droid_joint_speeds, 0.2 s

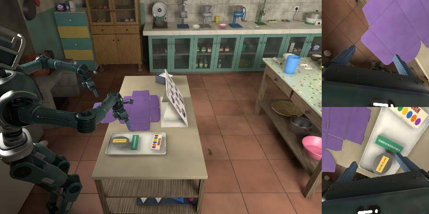R joints 82 49 -92 93 76 -74 45, 533 -255 139, 20 0 -98, 2 -100 1, 110. L joints 81 47 -91 96 74 -76 52, 524 228 144, 20 0 -98, 2 -100 0, 110. Torso joints 425. Base. Camera 84 -1276 980, 49 68 -55, 81 -59 -1

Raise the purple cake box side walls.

[0.00, 0.00, 0.00, 0.00, 0.00, 0.00, 0.00, 0.00, 0.00, 0.00, 0.00, 0.00, 0.00, 0.00, 0.00, 0.00, 0.000, 0.115, 0.178, -0.27]
